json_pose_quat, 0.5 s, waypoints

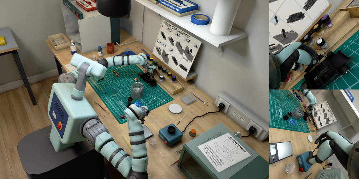R 398 -303 986, 27 -6 -96, 81 55 20, 20, tips 14 17 91, 14 62 91, 5 36 62. L 795 133 835, 4 -6 -100, -100 3 -4, 0, tips 12 -35 104, 20 -45 105, 6 -44 105. Base. Camera -122 -918 1889, 44 61 -66, 83 -56 3
{"right": {"position": [0.398, -0.303, 0.986], "rotation": [0.135, 0.475, 0.869, 0.040], "gripper": 0.020, "thumb": [0.014, 0.017, 0.091], "index": [0.014, 0.062, 0.091], "middle": [0.005, 0.036, 0.062]}, "left": {"position": [0.795, 0.133, 0.835], "rotation": [0.008, 0.695, -0.718, 0.037], "gripper": 0.000, "thumb": [0.012, -0.035, 0.104], "index": [0.020, -0.045, 0.105], "middle": [0.006, -0.044, 0.105]}, "base": [0.000, 0.000, 0.000]}

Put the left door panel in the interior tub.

{"right": {"gripper": 0.021, "thumb": [0.014, 0.016, 0.091], "index": [0.014, 0.063, 0.092]}, "left": {"position": [0.795, 0.131, 0.821], "rotation": [-0.014, 0.695, -0.719, 0.008], "thumb": [0.013, -0.045, 0.100], "index": [0.019, -0.041, 0.104], "middle": [0.005, -0.038, 0.102]}}
